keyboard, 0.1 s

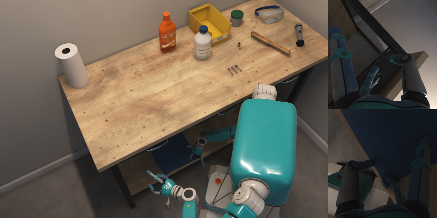R 121 1808 856, -25 95 -19, 73 32 61, 41, tips 0 -32 123, 92 0 112, 0 22 120, -94 0 111. L -118 1328 503, -82 31 49, -52 -2 -86, 30, tips 0 22 123, 95 0 110, 0 -22 123, -95 0 110. Camera 2070, -4 82 58, 100 5 0

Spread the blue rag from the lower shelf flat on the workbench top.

R> d3 w1 i2 e1 l2 z17 middle 0 2 0
